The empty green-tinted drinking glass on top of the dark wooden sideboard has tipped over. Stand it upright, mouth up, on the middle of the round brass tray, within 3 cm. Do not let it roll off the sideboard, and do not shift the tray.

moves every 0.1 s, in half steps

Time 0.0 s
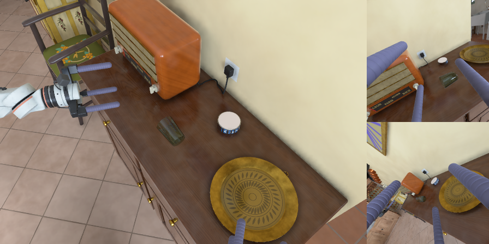C555 R535650283527507596596500473116e487630130 L447642385595507529528513405116e289649358

R498498499 L498498499
L501500498497502501500
L503504497493504502500
L510510497489508502500
L516516497482512504500
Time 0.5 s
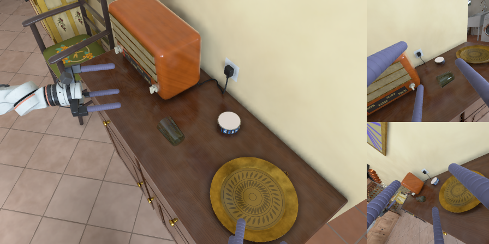C555 R535649283527507596596500473116e487630130 L449644385596511524523506403116e289645359

L519520494478512507500
L518518496480510508500
L517516495481510506500
L515514495481510506500
L512512496485508505500
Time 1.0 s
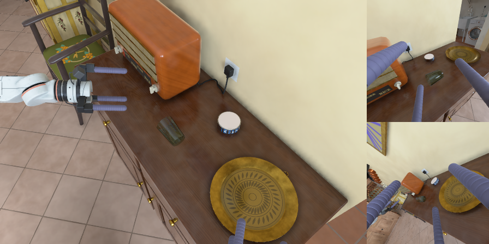C555 R536650283527507596596500473116e487630130 L454649384597520512515490402116e294632366

L510512495487508506500
L510510497487506506500
L510510497487506506500
L511510498487506506496
L512512496487506506500
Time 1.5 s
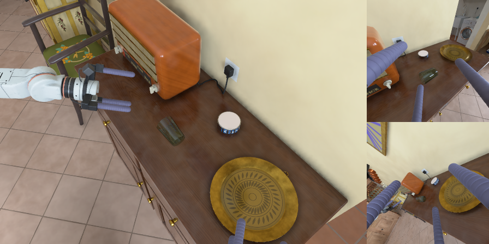C555 R535650283527507596596500473116e487630130 L458653384596527503509477403116e298627369

L512514496486506508500
L514514497486508510500
L517514495484508509497
L521520495478510513500e542482524
L526530493473512520497e554482528
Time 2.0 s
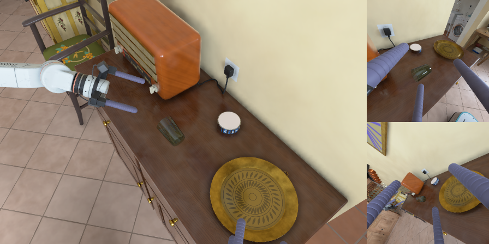C555 R535649283527507596596500473116e487630130 L463659383592537489504461408106e306622374

L531532492473512522500e564476528
L531530492474510525500e567474527
L528530493474510525500e570476524
L528532493475510527500e577476522
L527534495479508528500
